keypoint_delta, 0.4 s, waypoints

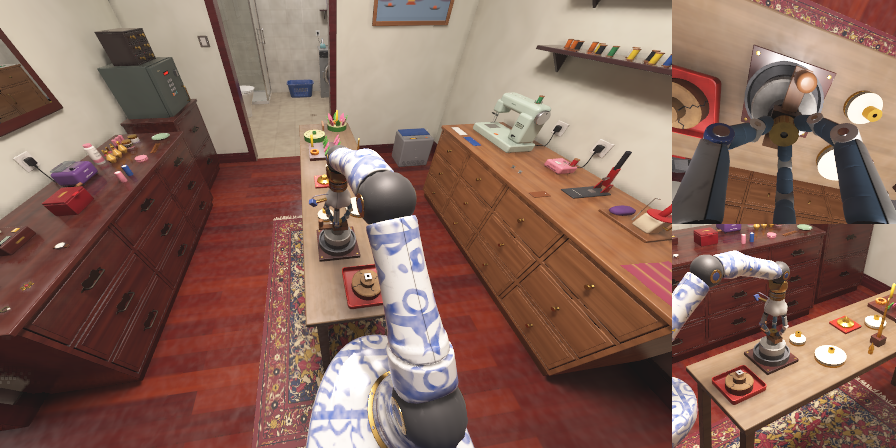R 6 574 596, -1 100 -1, 9 1 100, 27, tips 0 -22 146, 19 10 146, -17 11 146. Base. Head -1 46. Camera 1508, 0 70 71, 100 0 0

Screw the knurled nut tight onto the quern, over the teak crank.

R499500499480501530524500472t500512495i484492492m515490492 B500500500
